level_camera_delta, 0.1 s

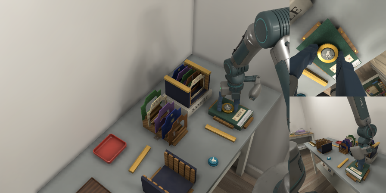R 319 1120 985, 8 100 -2, 99 -8 -10, 55. Base. Camera 1159, -5 72 69, 100 8 0

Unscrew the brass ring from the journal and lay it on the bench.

R499499507501479499512 B500500500
